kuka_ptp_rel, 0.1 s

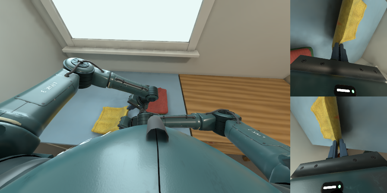R joints 48 13 -94 109 34 -54 109, 282 147 95, 12 61 -78, -10 -77 -62, 8. L joints 79 8 -117 86 73 -100 -103, 411 133 93, 3 64 -77, 11 77 63, 3. Torso joints 495. Base. Head 5 52. Camera 104 7 616, 61 5 -79, 9 -100 0

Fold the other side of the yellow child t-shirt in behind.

R: PTP_REL {A1 0.26, A2 -0.36, A3 0.12, A4 -0.09, A5 0.55, A6 -0.49, A7 0.04}
R: GRIP(7.9)
L: PTP_REL {A1 0.21, A2 0.33, A3 0.15, A4 0.38, A5 0.04, A6 0.08, A7 -0.04}
L: GRIP(0.0)
